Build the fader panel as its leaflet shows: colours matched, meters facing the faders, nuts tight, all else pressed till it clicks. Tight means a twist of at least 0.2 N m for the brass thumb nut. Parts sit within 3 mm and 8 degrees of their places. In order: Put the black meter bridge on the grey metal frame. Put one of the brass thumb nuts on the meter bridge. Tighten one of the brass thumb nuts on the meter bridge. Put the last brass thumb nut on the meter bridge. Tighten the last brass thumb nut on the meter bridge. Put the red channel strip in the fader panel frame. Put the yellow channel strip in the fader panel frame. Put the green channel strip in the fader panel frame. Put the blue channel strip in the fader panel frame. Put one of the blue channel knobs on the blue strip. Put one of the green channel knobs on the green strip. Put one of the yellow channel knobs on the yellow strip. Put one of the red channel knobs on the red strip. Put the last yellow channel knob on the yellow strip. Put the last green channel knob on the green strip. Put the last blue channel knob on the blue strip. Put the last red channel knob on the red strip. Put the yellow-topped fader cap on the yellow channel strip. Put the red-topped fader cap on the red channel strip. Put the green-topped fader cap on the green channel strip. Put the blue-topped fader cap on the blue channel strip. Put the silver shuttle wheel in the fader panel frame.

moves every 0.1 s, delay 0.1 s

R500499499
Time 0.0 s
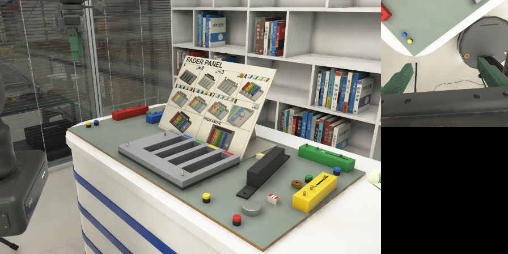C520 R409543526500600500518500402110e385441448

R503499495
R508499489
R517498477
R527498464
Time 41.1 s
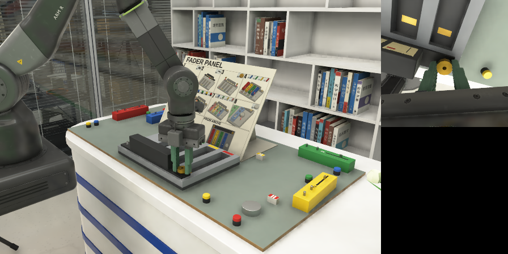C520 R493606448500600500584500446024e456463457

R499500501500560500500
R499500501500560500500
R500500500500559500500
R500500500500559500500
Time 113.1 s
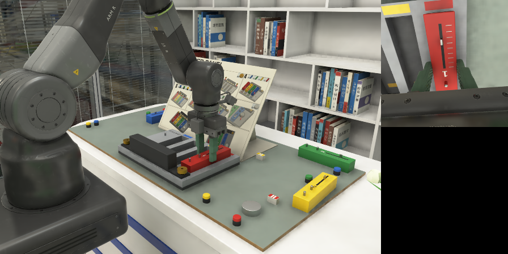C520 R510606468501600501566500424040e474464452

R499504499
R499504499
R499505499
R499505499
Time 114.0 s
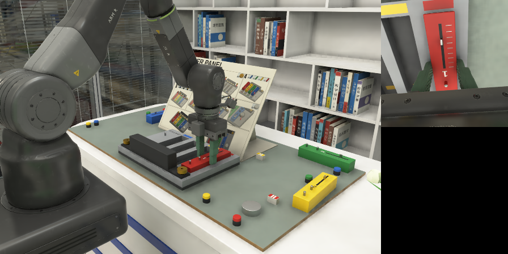C520 R510608468500600499566500424040e475465453

hold
hold
hold
R500499499
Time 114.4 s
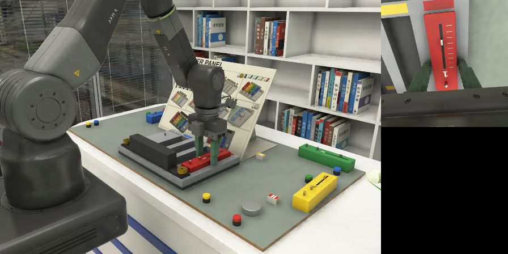C520 R510608468500600499566500424048e475465453

R500497499
R500491499
R501484498
R510476492
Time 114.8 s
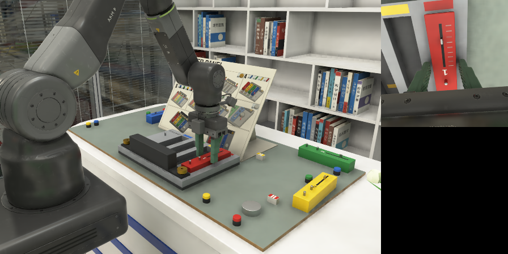C520 R510606468500600499566500425048e474464452

R521473485500499500500
R537482476
R548493468500498500508
R553499465500498500500
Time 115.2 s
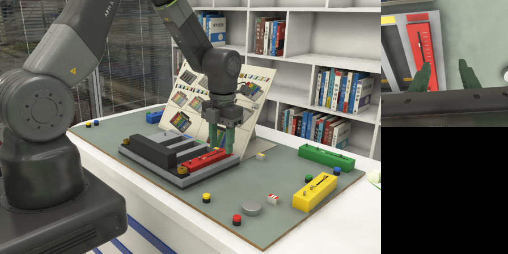C520 R522597460500600500567500425048e475460444

R553500464500498500500
R552500464
R553499465500498499500
R553500465
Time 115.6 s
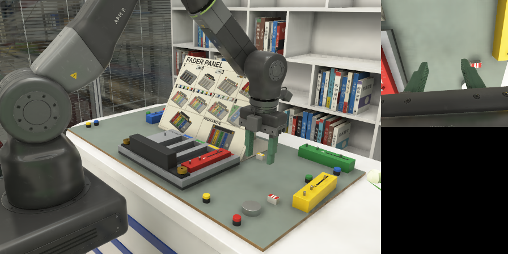C520 R546597445499600500569501427056e489465435

R552501465500498499500
R547504469
R539507474499499499500
R523512484499499499500
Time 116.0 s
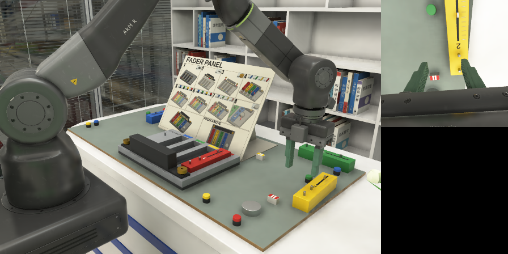C520 R568599431500600500571501429056e502473426

R508514494
R500509500
hold
R499499500500500500500
